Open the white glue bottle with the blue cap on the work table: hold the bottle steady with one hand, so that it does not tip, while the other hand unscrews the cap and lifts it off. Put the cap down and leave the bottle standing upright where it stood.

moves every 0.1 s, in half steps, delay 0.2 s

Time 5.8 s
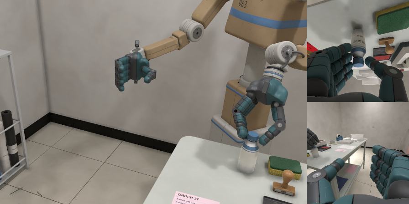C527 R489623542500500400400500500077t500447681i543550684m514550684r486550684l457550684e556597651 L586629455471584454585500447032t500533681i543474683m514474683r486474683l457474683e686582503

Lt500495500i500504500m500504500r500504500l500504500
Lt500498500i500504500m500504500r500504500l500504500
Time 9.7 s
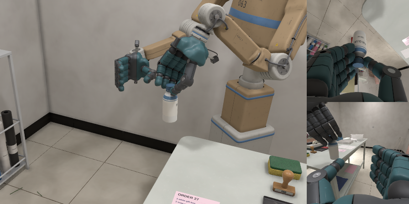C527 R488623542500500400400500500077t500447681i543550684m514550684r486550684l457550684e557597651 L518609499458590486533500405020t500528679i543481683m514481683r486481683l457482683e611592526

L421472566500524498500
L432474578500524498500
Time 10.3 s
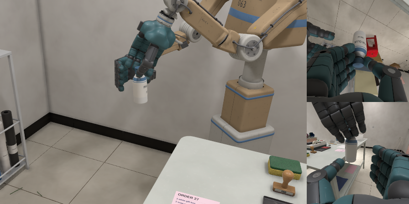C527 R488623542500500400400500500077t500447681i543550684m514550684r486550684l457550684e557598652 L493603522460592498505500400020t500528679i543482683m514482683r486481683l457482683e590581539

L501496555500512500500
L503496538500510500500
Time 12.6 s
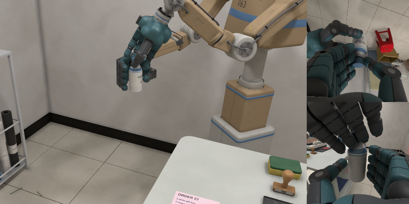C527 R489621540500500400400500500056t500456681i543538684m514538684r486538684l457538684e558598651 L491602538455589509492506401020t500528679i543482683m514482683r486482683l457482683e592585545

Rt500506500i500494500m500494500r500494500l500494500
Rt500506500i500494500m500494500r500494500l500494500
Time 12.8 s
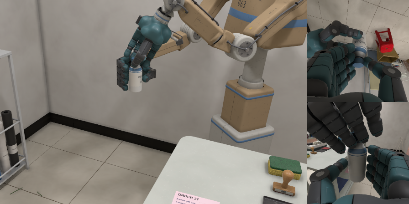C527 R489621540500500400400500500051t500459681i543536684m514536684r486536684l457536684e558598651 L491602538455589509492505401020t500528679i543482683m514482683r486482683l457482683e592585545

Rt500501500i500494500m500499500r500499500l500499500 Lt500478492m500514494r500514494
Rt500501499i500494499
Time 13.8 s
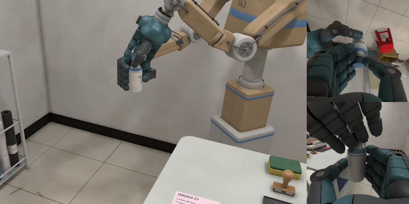C527 R489621540500500400400500500048t500459681i543532684m514532684r486532684l457532684e558598651 L491602538455589509492505401021t500529680i543481683m514481683r486481683l457481683e592585545

Rt500526492i500489497m500489497r500489497l500489497 L502494501500504500500t500502500i500498500m500498500r500498500l500498500
Rt500527491i500488497m500488497r500488497l500488497 L500494502492516494500t500506500i500493500m500493500r500493500l500493500
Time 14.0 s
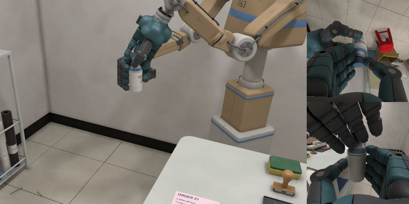C527 R489621540500500400400500500046t500460680i543532684m514532684r486532684l457532684e558598651 L491602538455589509492505401024t500530680i543480684m514480684r486480684l457480684e592585545

Rt500526492i500488497m500488497r500488497l500488497 L500492502480534486500t500512500i500487500m500487500r500488500l500487500
Ri500487497m500487497r500487497l500487497 L499490502472556476500t500509500r500487500
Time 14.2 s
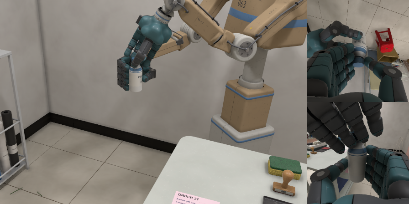C527 R490621540500500400400500500043t500462680i543531683m514531683r486531683l457531683e558598651 L491602538456589509489505401026t500531680i543478684m514478684r486478684l457478684e590583544

L497488503468572469500t500504500r500492500
L497486503471580464500t500499500r500497500
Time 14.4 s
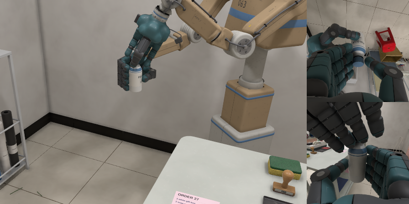C527 R490621540500500400400500500043t500463679i543531683m514531683r486531683l457531683e558598651 L491601538463593508473497404040t500537680i543471684m514471684r486471684l457471684e585577545

L497488503475582465500
L499490502483584473500
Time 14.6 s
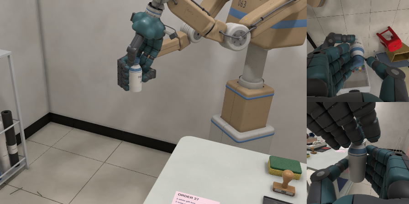C527 R489621540500500400400500500043t500463679i543531684m514531684r486531684l457531684e558598651 L490601538478597505445492417047t500539680i543466684m514466684r486466684l457466684e578566545

L503494503489582480500t500499500
L506496501495552489500
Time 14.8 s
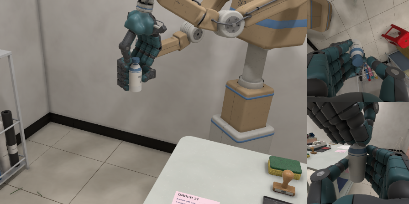C527 R489621540500500400400500500043t500463679i543531684m514531684r486531684l457531684e558598651 L489600538493600502421495439046t500538680i543466684m514466684r486466684l457466684e573556547

hold
L508496500
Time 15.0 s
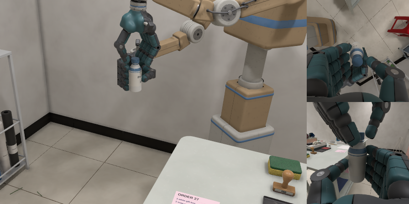C527 R489621540500500400400500500043t500463679i543531684m514531684r486531684l457531684e558598651 L489600538500600500407500464046t500538680i543466684m514466684r486466684l457466684e570549548

hold
L507498502500500502500t500498500i500503500m500503500r500503500l500503500
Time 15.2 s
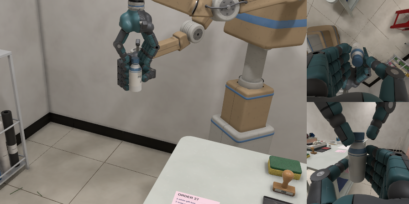C527 R489621541500500400400500500043t500463679i543531684m514531684r486531684l457531684e558598651 L489600538501600500406501467046t500538680i543466684m514466684r486466684l457466684e571550548

Lt500495500i500506500m500506500r500506500l500506500
L507500504
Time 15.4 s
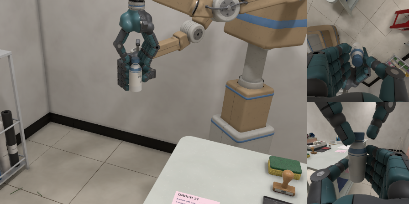C527 R489621540500500400400500500043t500463679i543531684m514531684r486531684l457531684e558598651 L489600538500600500406500466045t500538680i543466684m514466684r486466684l457466684e571550548

Lt500495500i500506500m500506500r500506500l500506500
L509494504t500495500i500506500m500506500r500506500l500506500
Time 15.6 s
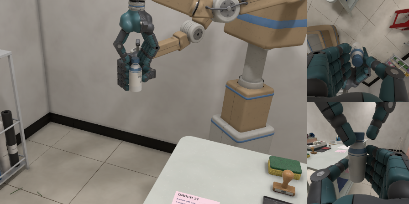C527 R489621540500500400400500500043t500463679i543531684m514531684r486531684l457531684e558598651 L489600538500600500406500467040t500535680i543470684m514470684r486470684l457470684e571550548

Li500506500m500506500r500506500l500506500
Lt500496500i500506500m500506500r500506500l500506500
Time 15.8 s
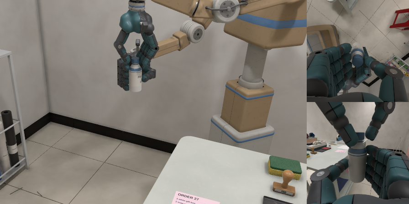C527 R489621540500500400400500500043t500463679i543531684m514531684r486531684l457531684e558598651 L489600538500600500406500467034t500533680i543473684m514473684r486473684l457473684e571551548

Lt500496500i500506500m500506500r500506500l500506500
Lt500496501i500506500m500506500r500506500l500506500
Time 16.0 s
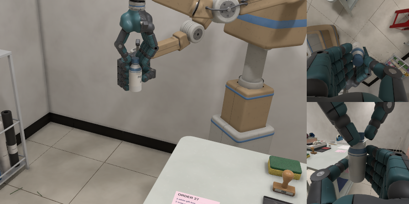C527 R489621540500500400400500500043t500463679i543531684m514531684r486531684l457531684e558598651 L489600539500600500406500466028t500531680i543477684m514477684r486477684l457477684e571551548

Lt500501501i500506500m500499500r500501500l500506500
Lt500501500i500506500l500506500
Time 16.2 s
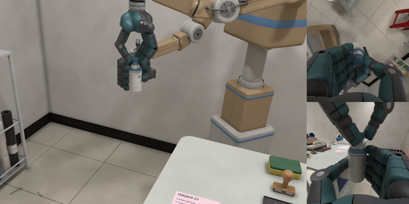C527 R489621540500500400400500500043t500463679i543531684m514531684r486531684l457531684e558598651 L489600539500600500406500466024t500529680i543479684m514479684r486479684l457479684e571551548

Li500507499m500498499l500507499
hold
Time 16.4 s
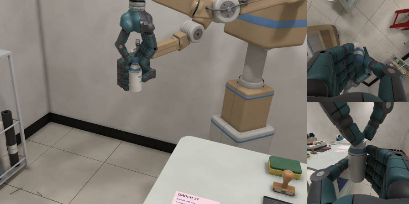C527 R489621540500500400400501500043t500463679i543531684m514531684r486531684l457531684e558598651 L489600539500600500406500466024t500531681i543481684m514480684r486480684l457481684e571551548

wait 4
Lt500494499i500504499m500504499r500504499l500504499
Lt500484495i500508497m500508497r500508497l500508497
Lt500475491i500512496m500512496r500512496l500512496
Lt500474489i500512495m500512495r500512495l500512495
Li500512495m500513495r500513495l500512495
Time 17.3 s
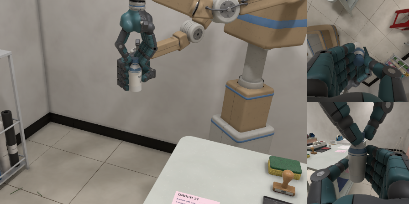C527 R489621540500500400400501500043t500463679i543531684m514531684r486531684l457531684e558598651 L489600539500600500406500466021t500529680i543482684m514482684r486482684l457482684e571551548

Lt500475490
hold
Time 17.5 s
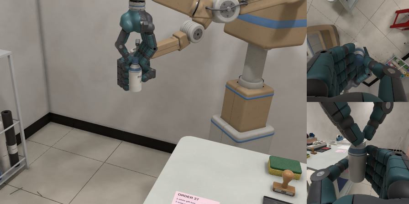C527 R489621540500500400400500500043t500463679i543531684m514531684r486531684l457531684e558598651 L489600539500600500406501466019t500528680i543483684m514483684r486483684l457483684e571551548

hold
L506496501498478500500
L506496501498452500500
Rt500524493i500486495m500487496r500487496 L506496501500434502500
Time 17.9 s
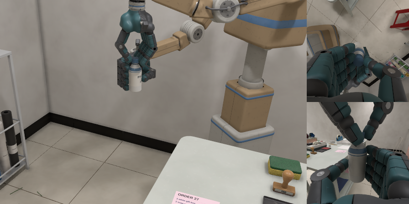C527 R489621540500500400400500500043t500463679i543531684m514531684r486531684l457531684e558598651 L489600539501600500406501465019t500528680i543483684m514483684r486483684l457483684e571550548

L506496501500420502500
Rt500522495i500485495m500485496r500486496l500486496 L506496501500406502500
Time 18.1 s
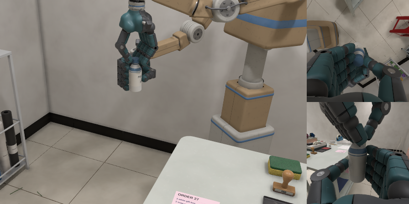C527 R489621540500500400400500500042t500464679i543532684m514532684r486532684l457532684e558598651 L489600539501600500416501446019t500528680i543483684m514483684r486483684l457483684e571550548

L506496501498394500500
L506496501498388500500
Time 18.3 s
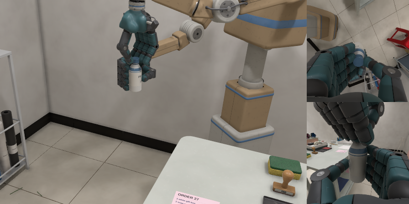C527 R490621540501500400400500499042t500464678i543532684m514532684r486532684l457532684e557597651 L489600539501600500436501423019t500528680i543483684m514483684r486483684l457483684e571551548

L506494501499390502500
L508496500500392502500
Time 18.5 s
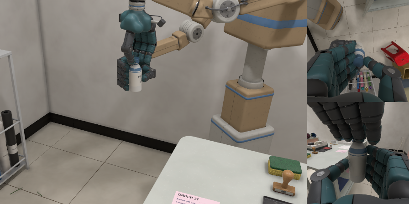C527 R489621540501500400400500499043t500463679i543531684m514531684r486531684l457531684e557598651 L489600539501600500472500404019t500528680i543483684m514483684r486483684l457483684e571550548

L508496500500392500500
Rt500524493m500488496 L508496500500392500500
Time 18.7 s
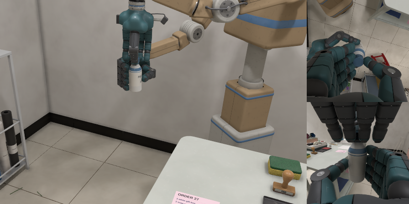C527 R489621540500500400400501500043t500462680i543531684m514531684r486531684l457531684e558598651 L489600539500600500513500401019t500528680i543483684m514483684r486483684l457483684e571551548

L507494502500394500500
L509496502500396500500
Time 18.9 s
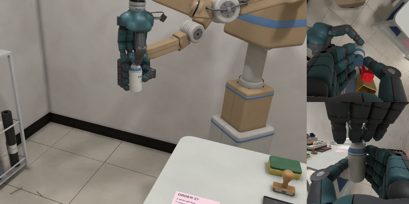C527 R490621540500500400400500500043t500462680i543531684m514531684r486531684l457531684e558598651 L489600538500600500552500415019t500528680i543483684m514483684r486483684l457483684e571551548

L509494502500394500500
L509496502500394500500
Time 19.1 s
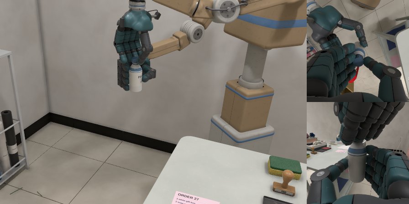C527 R489621540500500400400500500043t500462680i543530683m514530683r486530683l457530683e558598651 L489600539500600500582500442019t500528680i543483684m514483684r486483684l457483684e571551548

L507494502500392500500
L507494502500394500500
